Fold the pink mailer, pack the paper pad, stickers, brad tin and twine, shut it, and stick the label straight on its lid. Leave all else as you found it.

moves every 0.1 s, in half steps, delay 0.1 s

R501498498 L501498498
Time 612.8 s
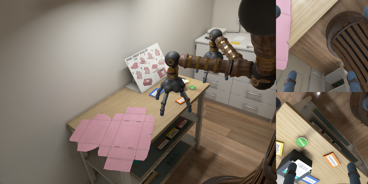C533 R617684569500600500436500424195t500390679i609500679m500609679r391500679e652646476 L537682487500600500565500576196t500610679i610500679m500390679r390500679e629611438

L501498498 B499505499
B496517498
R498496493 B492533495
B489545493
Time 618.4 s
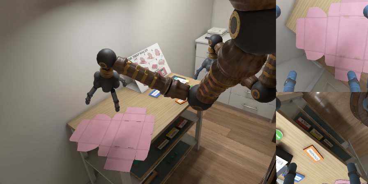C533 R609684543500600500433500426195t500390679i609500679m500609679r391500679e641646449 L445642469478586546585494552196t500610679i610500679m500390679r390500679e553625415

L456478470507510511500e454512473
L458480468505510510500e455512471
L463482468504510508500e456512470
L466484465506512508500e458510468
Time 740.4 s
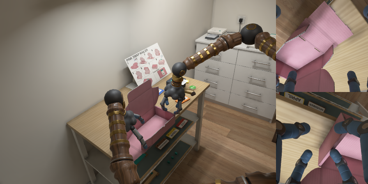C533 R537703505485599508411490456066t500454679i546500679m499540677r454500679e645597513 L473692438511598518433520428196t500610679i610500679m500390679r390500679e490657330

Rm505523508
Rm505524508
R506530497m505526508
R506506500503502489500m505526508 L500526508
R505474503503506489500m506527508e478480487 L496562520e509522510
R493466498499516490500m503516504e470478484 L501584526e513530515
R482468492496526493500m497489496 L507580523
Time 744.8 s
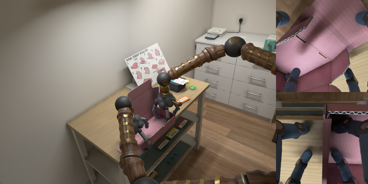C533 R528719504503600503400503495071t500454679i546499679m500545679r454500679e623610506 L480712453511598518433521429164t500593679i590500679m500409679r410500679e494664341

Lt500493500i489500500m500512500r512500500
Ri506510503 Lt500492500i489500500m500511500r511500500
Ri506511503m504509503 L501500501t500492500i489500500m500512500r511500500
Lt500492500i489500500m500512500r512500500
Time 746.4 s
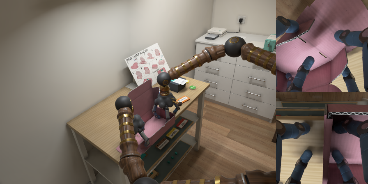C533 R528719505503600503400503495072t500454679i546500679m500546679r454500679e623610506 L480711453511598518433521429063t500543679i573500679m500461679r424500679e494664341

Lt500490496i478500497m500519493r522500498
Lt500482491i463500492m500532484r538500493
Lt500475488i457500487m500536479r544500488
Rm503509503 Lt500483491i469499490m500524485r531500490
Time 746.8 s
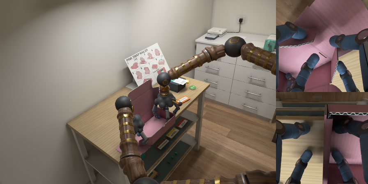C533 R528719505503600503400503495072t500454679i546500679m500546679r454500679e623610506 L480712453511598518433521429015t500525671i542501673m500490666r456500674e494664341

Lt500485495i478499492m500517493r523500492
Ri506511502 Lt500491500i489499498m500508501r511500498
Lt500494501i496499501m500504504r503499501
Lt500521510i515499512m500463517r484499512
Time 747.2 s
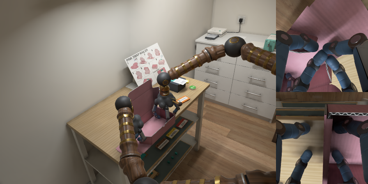C533 R528719505503600503400503494072t500454679i546500678m500546678r454500679e623610506 L480711453511598518433521429000t500516671i522500667m500502664r476501668e494664341

Rm503510504 Li517499513m500461515r485499512
Ri506512503 Lt500519507i520499513r484499512
Li513499507r492499506
hold
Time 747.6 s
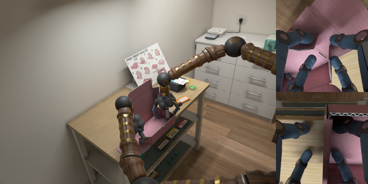C533 R528719505503600503400503494072t500454679i546500678m500546678r454500679e623610506 L480711453511598518433521429053t500537679i543500682m500464679r457500682e494664341

Li502499500r500499500
Li499499499r502499499
Ri506512504 L500502500i496499498r504499498
Li495499498r505499498
Li494499497r505499497
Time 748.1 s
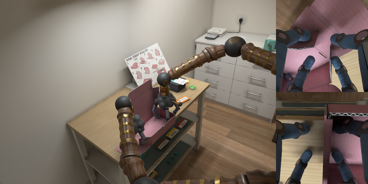C533 R528719505503600503400503494072t500454679i546500678m500546678r454500679e623610506 L480712453511598518433521429055t500537679i545500682m500463679r457500682e494664341

Li493499497r505499497
Li493499497r505499497
Lr504499498
Li495500498r504499498
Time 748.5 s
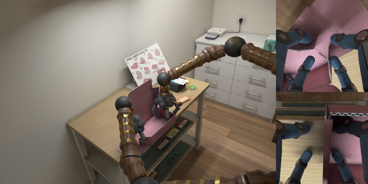C533 R528719505503600503400503494072t500454679i546500679m500546679r454500679e623610506 L480712453511598518433521429055t500537679i539500679m500463679r462500679e494664341

hold
Rm503509504
hold
Lr502499500
hold
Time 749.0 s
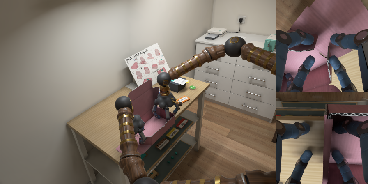C533 R528719505503600503400503494072t500454679i546500679m500546679r454500679e623610506 L480712453511598518433521429055t500537679i536500678m500463679r464500678e494664341

Lr501499500
Ri507511503
hold
Li499500500
hold
Lr500500501
L501502501503500500500i499499500
L508504506514500498500
L514504512524500494500i500499500
L515504514529500493500r500499499e513544461
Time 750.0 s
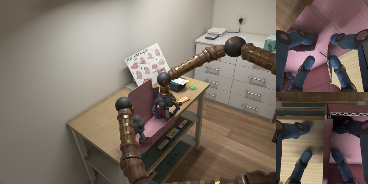C533 R528719505503600503400503494072t500454679i546500679m500546679r454500679e623610506 L481712454512596524433526430055t500537679i536500678m500463679r464500679e496669337

R503536497 L518504517529502493500r499499499e516544464
L524502524523502493500i501499500e518538481
L530502530516504491500e515528502
L529502536510504491500i502498501r499498500e512516519
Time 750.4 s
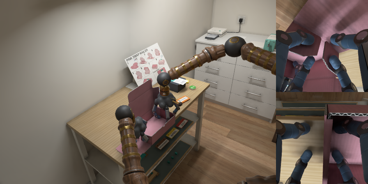C533 R528719505503600503400503494072t500454679i546500679m500546679r454500679e623610506 L486712458518589541434542437055t500537679i536501678m500463679r464501678e499677332

L529502536506504486500e510508526
L528502537504504486500e507502532
L528502534502504487500r499497501
Rm503510504 L521502524i503494501
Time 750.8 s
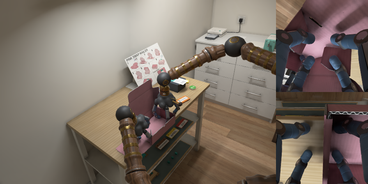C533 R528719504503600503400503494072t500454679i546500679m500546679r454500679e623610506 L491712465527585545436551442055t500537679i535503679m500463679r464501678e500678338

Lr498498501
L503502503r498499501
Li503498500
Ri507512503 L500502500500500500500i504499500
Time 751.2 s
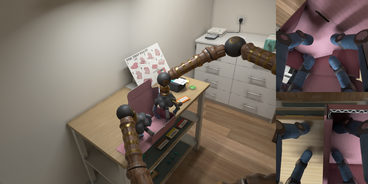C533 R528719505503600503400503494072t500454679i546500679m500546679r454500679e623610506 L493712468529585544437552442055t500537679i536498679m500463679r463499679e501678339

Lr498500500
hold
Li505501501
hold
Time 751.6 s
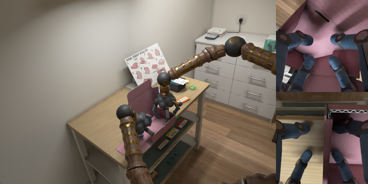C533 R528719505503600503400503494072t500454679i546500679m500546679r454500679e623610506 L493712468530584544437552443055t500537679i536498678m500463679r463499679e501678339

Lr498501501
Li505502502
Li506502502
hold
Lr498501500
hold
Rm502510504 Li505502501
Ri508512503
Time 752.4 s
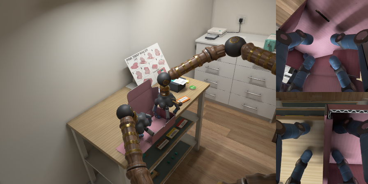C533 R528719505503600503400503494072t500454679i546500679m500546679r454500679e623610506 L493712468530585544437552442055t500537679i537500679m500463679r463500679e500678340

hold
L497502494i505502500
L486502478500498508500
L471500459498494515500
L467494449496494517500i507503501
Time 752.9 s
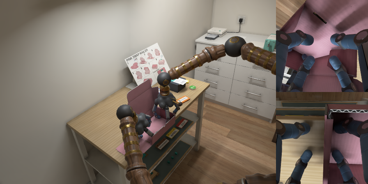C533 R528719505502600503400503494072t500454679i547500679m501546679r454500679e623610506 L490712464524587544436548440055t500537679i536499678m500463679r462500679e500678336

Ri507512503 L472486450496492517500
L485468460499486514500i500500501r501500500e491492460
L499454466501480513500t500503500i500498500m500497500r498500500e491490463
L499458463497472511500t500509500i504498500m500491500r493500500
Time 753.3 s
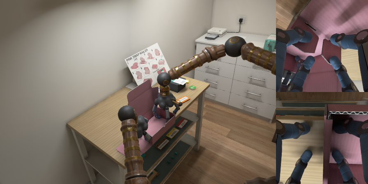C533 R528719505503600503400503494072t500454679i546500679m500546679r454500679e623610506 L486705454510589545438541433056t500538679i541501679m500462679r461500679e498677326

Rm501510504 L494470457493468507500
L488476454490468504500
L488480451491468505500
L501494450500470506500
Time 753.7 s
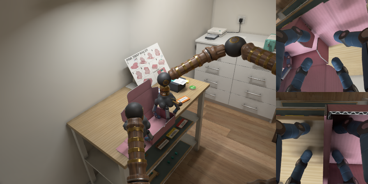C533 R528719505503600503400503494072t500454679i546500679m500546679r454500679e623610506 L484699444494591541454534418072t500546679i545500679m500454679r455500679e497676320

Rm501510503 L511510447510470508500
L516516446515470511500
L517516447516472509500e545558436
L517514447516472509500
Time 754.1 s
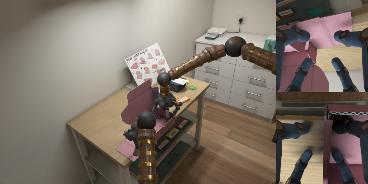C533 R528719504503600503400503494073t500454679i546500679m500547679r454500679e623610506 L486701432479586547471540413073t500546679i546500679m500454679r454500679e506688307

L517516447516470509500
Rm501509504 L517518450515470511500
Ri508511503 L515520454515472511500
L512526460518476514500
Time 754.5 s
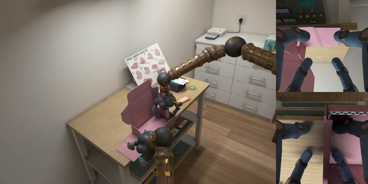C533 R528719504503600503400503494072t500454679i546500679m500547679r454500679e623610506 L489705421461577551487550415073t500546679i546500679m500454679r454500679e521702295

L508534464517482519500e595560444
Rm501509504 L503540473519488524500e582536432
L498544483518494526500e561512421
L494548487517498528500e548496419
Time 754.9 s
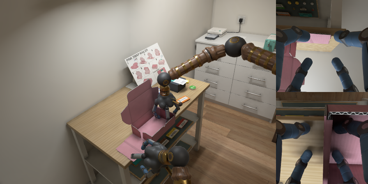C533 R528719504503600503400503494072t500454679i546500679m500547679r454500679e623610506 L489712415444560557486560422073t500546679i546500679m500454679r454500679e539711280

L492550485517500528500e544488423
Ri509511504 L494552484520500528500e542488430
L495552486520498528500e544494444
Rm501508504 L493554493520498528500e543502464
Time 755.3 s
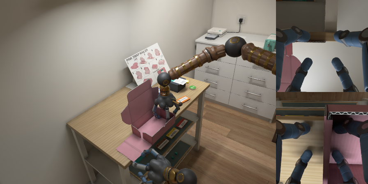C533 R528719504503600503400503494072t500454679i546500679m500547679r454500679e623610506 L487722412432538563473566430073t500546679i546500679m500454679r454500679e549710266

L492556500521500527500e553516482
L491556505519502524500e572534500
L493550507516500521500e563534513
L491544508516500518500e536524516
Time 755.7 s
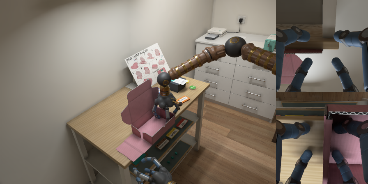C533 R528719504503600503400503494072t500454679i546500679m500546679r454500679e623610506 L485733412427516567460570440073t500546679i546500679m500454679r454500679e562715265

L494532505511500512500e514512512
L498514504
Ri510511503
L500498500500500500500
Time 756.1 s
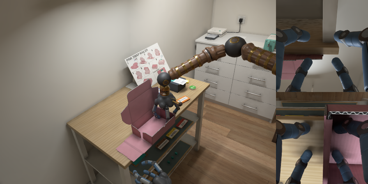C533 R528719505503600503400503494072t500454679i546500679m500546679r454500679e623610506 L485737413427509568457570444073t500546679i546500679m500454679r454500679e564717267

Rm501508503
hold
L488500511e478498509
L472500525e454494520
L461500535e440490529
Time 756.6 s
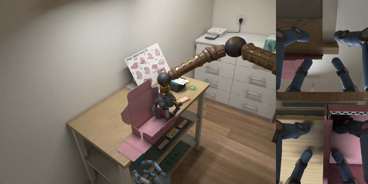C533 R528719505502600503400503494072t500454679i546500679m500547679r454500679e623610506 L483737415427508568456570444073t500546679i546500679m500454679r454500679e559716269

L461498535e436486531
L476470527503500497500e421470514
L495430515509500492500e428462498
L509416513511500482500e449466494
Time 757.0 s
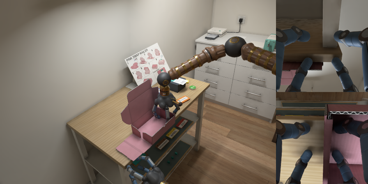C533 R528719505503600503400503494072t500454679i546500679m500546679r454500679e623610506 L476732421427508568457572446072t500546679i546500679m500454679r455501679e544711272

L518426517511500471500e460474501
L522442521507504466500
Ri509506504 L523456522503506465500
Ri509505504 L523462522501506465500m499497501e450468510
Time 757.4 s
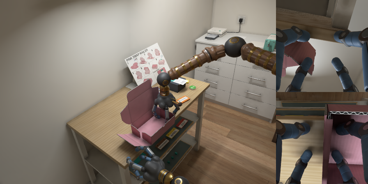C533 R528719504503600503400503495071t500454679i547507678m499545679r454500679e623610506 L480718424431519570473583451071t500546679i546500679m501456678r455500679e534704272

Ri509504504 L524462521499508463500e453468513
Ri509503504m502510504 L524466521495510464500m499496501e438452512
L523470522492512467500e423432516
Ri509502504 L523472522489514467500e418422517
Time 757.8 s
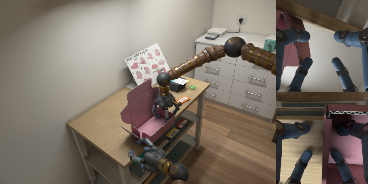C533 R528719504503600503400503495071t500454679i547507678m499545679r454500679e623610506 L486711429443537574493587451071t500546679i546500679m500456679r455500679e521693274

Ri509501504m502511504 L522474521489516467500m499496501e421414520
Ri509500504m503511504 L522474521488516468500
L520474522488516468500m499495501
Ri509498505m503512504 L521476524485516468500
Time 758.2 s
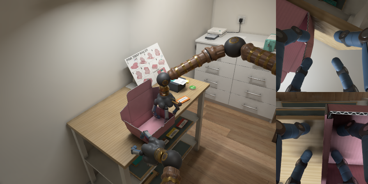C533 R528719504503600503400503495071t500454679i547508678m499545679r454500679e623610506 L492706433463554575507583444072t500546679i546500679m500455679r455500679e506675278

Ri509497505 L523480528483518469500
Ri509496505 L525482531483520472500
Ri509495505m503513504 L524482530483520472500m500499500
Ri509494505 L516486521488514481500
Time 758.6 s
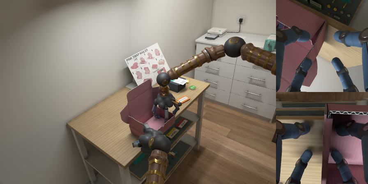C533 R528719504503600503400503495070t500454679i546507678m499544679r454500679e623610506 L498702439486569571516573433075t500546679i546500679m498452679r455500679e494656287

Ri509493505m504514504 L507494510m501500500
Ri509492505 Lm502500500
Ri509491505m504515504 Lm503500500
L501500501499500499500
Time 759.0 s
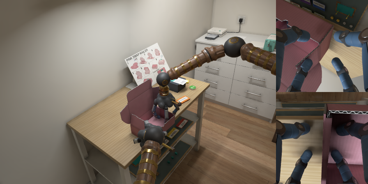C533 R528719504503600503400503496070t500454679i546506679m499544679r454500679e622610506 L500701440493572569518569430075t500546679i546500679m498452679r455500679e492653288

Ri509490505m504515504 L501504510495506494500m503501500
Ri509489504 L502508523486516488500m504501500
Ri510488504 L504512531482520483500m503501500
Ri510487504m503514504 L508514536481520482500m503500500e478464568
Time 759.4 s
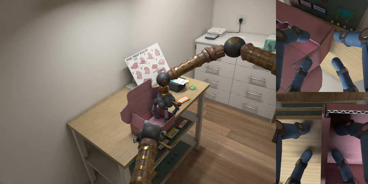C533 R527719504503600503400503496072t500454679i546505679m501547679r454500679e622610506 L500702443503576565517564425072t500546679i546500679m500455678r455500679e489646295

Ri510486504 L512520537480518483500e482474575
Ri510485504m502513504 L515526538478516487500e486482583
L514522528483512493500m501497502e491490562
Ri510485504 L508512512m501497502
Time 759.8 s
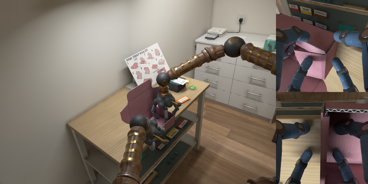C533 R527719504502600503400502496073t500454679i546503679m502548679r454500679e623610506 L503706450519583553513551415072t500546679i546500679m501455678r455500679e486642310

Ri510485503m501512503 L503504500497500500500m500498502
Ri510484503m500511503 Lm499499501
Rm500510503
Rm500509503 L501502504m498501500
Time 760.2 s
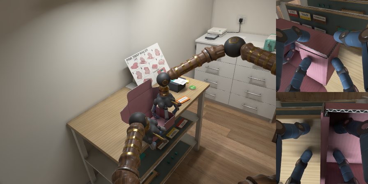C533 R527719504502600503400502496075t500454679i547498679m502549679r454500679e623610506 L503707450520584551513549414075t500546679i546500679m502452680r454500679e486642310

R513534502m499508503
R513520502m499507503 Lm498501500
R514500501i508493503m499506503 Lm498501500
R514498501507502493500i507497503m498504502 Lm497501499
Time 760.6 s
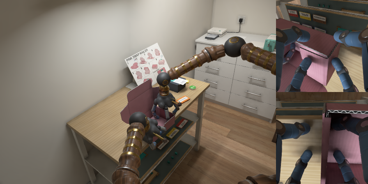C533 R528718504503600504400503496077t500454679i549491680m502552680r454500679e623609506 L503707450520584551513549414074t500546679i546500679m502453680r454501679e486642311

R514504504506506495500i503501501m497501501
R514520504i501504500m496498500 Lr499499500
R511538503i499505500m496496500e483520493
R510542505i498506500m496494499
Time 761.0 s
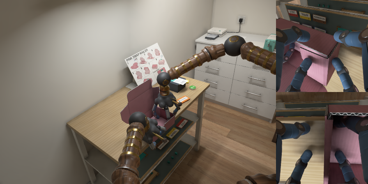C533 R529718504503600505400504498080t500454679i552489680m502554681r454500679e623609506 L503707450520584551513549414074t500546679i546500679m499453679r454500679e486641310

Ri498508501m497493500 Lm499502499
Ri498510501m497492500 Lm500503499r501500500
Ri497512501m497491500
Ri496514501m497490500
